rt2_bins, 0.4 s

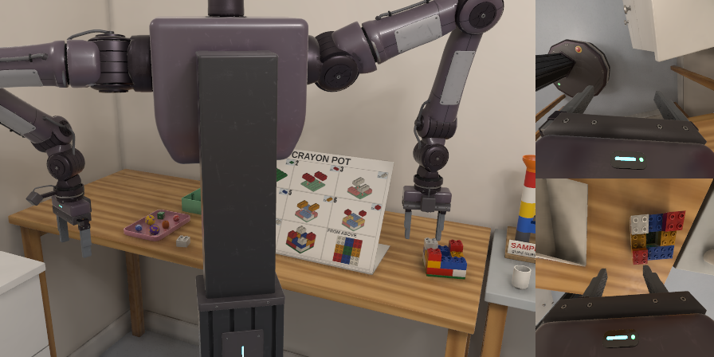R 114 -493 114, 0 0 -100, -32 -95 1, 64. L 231 367 95, 0 0 -100, 82 57 0, 110. Base. Camera -1033 104 663, 94 -16 -31, -17 -99 1

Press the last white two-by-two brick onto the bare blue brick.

0 94 193 125 128 128 128 106 128 128 128 128 128 128 0 128 128 128
